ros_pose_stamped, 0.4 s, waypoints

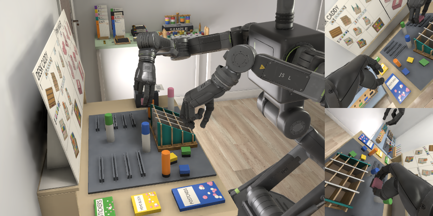R 549 16 179, 18 -2 -98, 10 99 0, 27, tips 15 26 124, 24 68 125, 7 69 125, -10 42 56, -22 41 51. L 451 341 239, 0 0 -100, -97 25 0, 14, tips 15 -32 125, 24 -61 126, 7 -62 125, -10 -41 66, -21 -39 60. Base. Camera 693 1106 676, -17 -88 -44, -98 19 -2
right_pose: {position: {x: 0.5485, y: 0.0156, z: 0.1790}, orientation: {x: 0.050, y: 0.995, z: -0.005, w: 0.089}}
right_gripper: {position: 0.0275}
right_thumb: {thumb_x: 0.0148, thumb_y: 0.0259, thumb_z: 0.1241}
right_index: {index_x: 0.0237, index_y: 0.0682, index_z: 0.1254}
right_middle: {middle_x: 0.0066, middle_y: 0.0686, middle_z: 0.1252}
right_ring: {ring_x: -0.0103, ring_y: 0.0422, ring_z: 0.0561}
right_little: {little_x: -0.0218, little_y: 0.0415, little_z: 0.0506}
left_pose: {position: {x: 0.4507, y: 0.3407, z: 0.2393}, orientation: {x: 0.611, y: -0.791, z: 0.002, w: 0.001}}
left_gripper: {position: 0.0143}
left_thumb: {thumb_x: 0.0147, thumb_y: -0.0321, thumb_z: 0.1248}
left_index: {index_x: 0.0241, index_y: -0.0612, index_z: 0.1257}
left_middle: {middle_x: 0.0066, middle_y: -0.0617, middle_z: 0.1253}
left_ring: {ring_x: -0.0101, ring_y: -0.0406, ring_z: 0.0657}
left_little: {little_x: -0.0212, little_y: -0.0392, little_z: 0.0597}
base: {forward: 0.0000, left: 0.0000, turn_left: 0.000}

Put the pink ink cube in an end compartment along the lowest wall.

right_pose: {position: {x: 0.4132, y: 0.0758, z: 0.1621}, orientation: {x: 0.001, y: 0.996, z: -0.004, w: 0.085}}
right_gripper: {position: 0.0125}
right_thumb: {thumb_x: 0.0172, thumb_y: 0.0478, thumb_z: 0.1174}
right_index: {index_x: 0.0219, index_y: 0.0565, index_z: 0.1224}
right_middle: {middle_x: 0.0055, middle_y: 0.0568, middle_z: 0.1213}
right_ring: {ring_x: -0.0100, ring_y: 0.0416, ring_z: 0.0563}
right_little: {little_x: -0.0211, little_y: 0.0406, little_z: 0.0511}
left_pose: {position: {x: 0.4510, y: 0.3406, z: 0.2393}, orientation: {x: 0.612, y: -0.791, z: 0.002, w: 0.001}}
left_thumb: {thumb_x: 0.0146, thumb_y: -0.0321, thumb_z: 0.1248}
left_index: {index_x: 0.0241, index_y: -0.0617, index_z: 0.1257}
left_middle: {middle_x: 0.0065, middle_y: -0.0619, middle_z: 0.1253}
left_ring: {ring_x: -0.0101, ring_y: -0.0406, ring_z: 0.0653}
left_little: {little_x: -0.0209, little_y: -0.0392, little_z: 0.0598}
base: {forward: 0.0000, left: -0.0001, turn_left: 0.000}
